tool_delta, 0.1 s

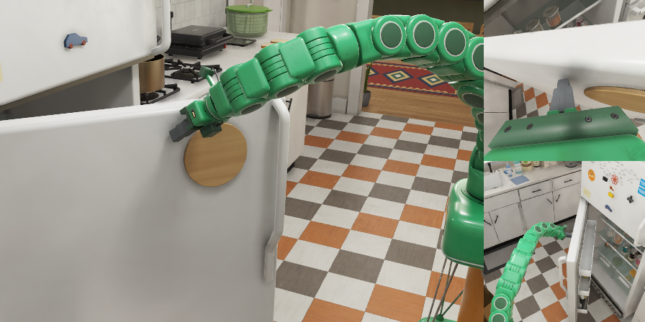R -138 435 1189, -69 61 38, 61 21 77, 0. Camera 1531, 1 39 92, 100 -2 0

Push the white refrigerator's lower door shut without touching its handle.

R524518522503500497500
